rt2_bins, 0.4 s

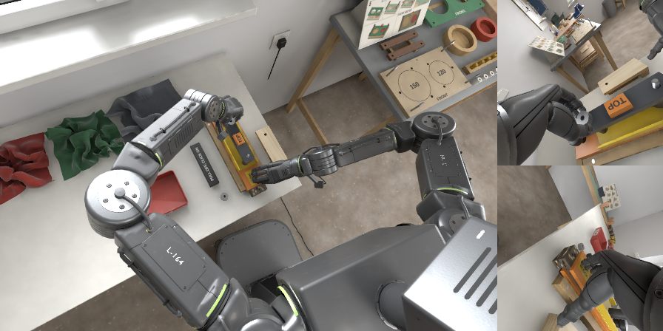R 370 -20 53, 39 8 -92, -13 99 4, 81, tips 13 -10 103, 18 91 103, 4 89 105, -11 90 102, -24 88 86. L 552 51 130, 0 1 -100, -30 95 1, 20, tips 14 -23 105, 18 -57 106, 3 -55 105, -11 -55 102, -23 -57 92. Base. Camera 244 231 866, 20 -23 -95, -36 -92 15

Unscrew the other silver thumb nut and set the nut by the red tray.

0 128 128 128 128 128 128 0 128 128 128 128 128 128 128 128 128 128 128 128 128 128 128 128 128 134 126 128 137 239 127 127 128 128 128 128 128 128 128 128 128 128 128 128 128 128 128 128
